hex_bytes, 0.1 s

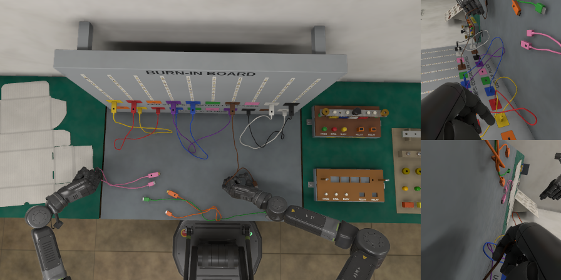R 102 1228 18, -22 55 80, -96 0 -26, 18, tips 17 24 106, 17 70 108, 6 44 74, -10 40 66, -21 39 60. L -421 1112 33, 1 59 81, -100 1 1, 17, tips 15 -24 124, 15 -69 125, 6 -43 74, -10 -40 66, -21 -39 60. Base. Camera 1275, 1 99 13, 100 -1 0

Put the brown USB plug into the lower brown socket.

80E81C7F98BE83287FCFC800800800800800800800800800800800800800800800800800800800800800D40800800800800800800800800800800800800800800800800800800
